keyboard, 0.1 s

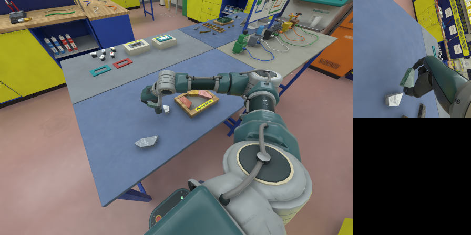R -126 472 437, 7 94 34, -98 1 19, 38, tips 15 11 125, 15 83 126, 6 45 63, -10 43 56, -22 42 51. Base. Camera 545, 0 81 59, 100 0 0

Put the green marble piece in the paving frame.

> d20 r1 w2 q4 x15
